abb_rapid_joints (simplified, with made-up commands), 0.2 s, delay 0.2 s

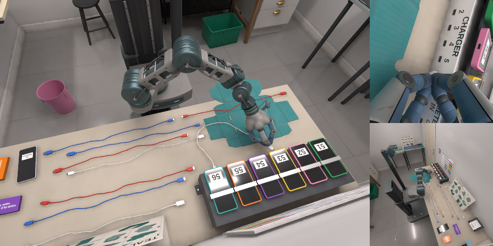R joints 31 -106 43 87 36 9 74, 540 411 879, 69 34 -64, 72 -43 54, 0, tips 0 -8 159, 9 0 159, 0 9 158, -9 0 158. Torso joints 519. Base. Camera 779 -64 1668, -47 17 -86, 29 96 2
MoveAbsJ [31.0,-105.6,43.3,87.3,35.6,9.1,74.5], v10, fine, tool0;
g_MoveTo 0.0;
Set_thumb [0.0,-8.5,158.6];
Set_index [9.1,0.0,159.0];
Set_middle [0.0,8.9,158.0];
Set_ring [-9.1,0.0,158.4];
Set_torso [519.1];
Set_base [0.0,0.0,0.0];

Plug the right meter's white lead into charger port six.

MoveAbsJ [28.3,-105.1,44.9,85.2,39.9,11.9,77.4], v60, fine, tool0;
Set_thumb [0.0,23.4,135.7];
Set_index [-34.9,0.0,120.4];
Set_middle [0.0,-32.7,121.5];
Set_ring [33.8,0.0,121.4];
